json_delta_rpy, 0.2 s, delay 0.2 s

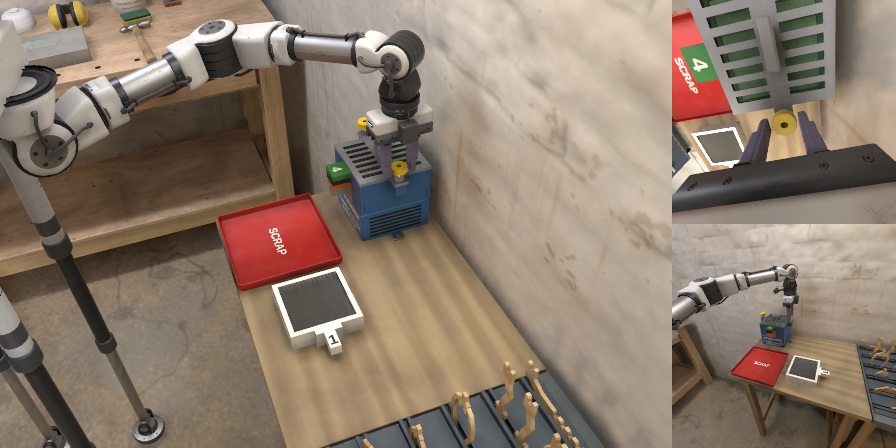R 866 -38 180, 0 -1 -100, 97 24 0, 39. Base. Camera 653 -977 865, 7 76 -65, 99 -14 -6

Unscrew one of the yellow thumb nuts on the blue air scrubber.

{"arm": {"position": {"x": 0.7, "y": 0.6, "z": -0.2}, "rotation": {"roll": -0.1, "pitch": 0.0, "yaw": -23.5}}}
